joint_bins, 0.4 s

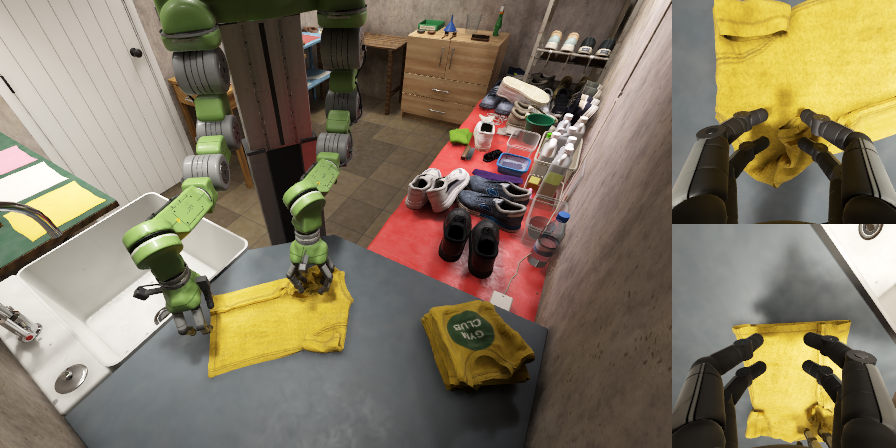R joints 19 7 64 37 127 138 -64, 546 -364 964, -1 0 -100, -99 15 1, 44, tips 19 -30 147, 18 30 147, -18 30 147, -18 -30 147. L joints -33 7 50 50 38 -117 134, 529 -91 918, 17 -9 -98, -47 -89 -1, 35, tips 19 25 147, 18 -26 147, -18 -25 147, -18 25 147. Torso joints 759. Base. Camera 1034 -189 1621, -68 24 -69, 37 93 -5

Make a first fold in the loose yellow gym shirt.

128 128 128 128 128 128 128 89 128 128 128 128 128 128 128 128 128 128 128 128 127 126 125 128 120 137 141 72 128 128 128 128 128 128 128 128 128 128 128 128 128 128 128 128
